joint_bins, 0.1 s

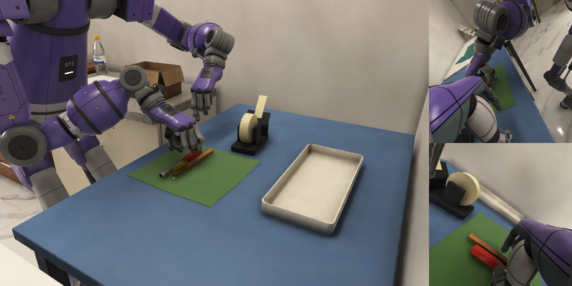R joints 31 3 -57 119 -35 -88 49, 385 62 26, 21 0 -98, 98 2 21, 16, tips 17 25 107, 17 68 108, 7 43 72, -10 40 64. L joints 11 63 3 130 88 -70 -49, 316 227 72, 0 0 -100, -18 98 0, 24, tips 15 -19 124, 15 -74 125, 6 -44 74, -10 -40 66. Torso joints 414. Base. Camera 848 -525 396, -49 76 -42, 84 54 0

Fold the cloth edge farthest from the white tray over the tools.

132 139 136 141 152 129 111 66 128 128 128 128 128 128 128 128 128 128 128 128 128 128 128 128 128 128 128 65 128 128 128 128 128 128 128 128 128 128 128 128 128 128 128 128
